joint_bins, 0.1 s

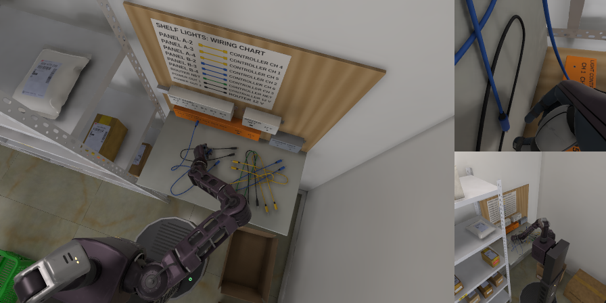R joints 85 36 -124 102 1 -48 47, 587 -116 891, 65 -40 -65, 52 86 -1, 11, tips 13 22 105, 13 56 106, 5 36 63, -8 34 56, -18 33 50. Torso joints 696. Base. Camera 250 -314 1977, 31 10 -94, 31 -95 1

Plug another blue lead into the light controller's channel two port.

128 129 128 128 127 130 128 35 128 128 128 128 128 128 128 128 128 128 128 128 128 128 128 128 128 128 128
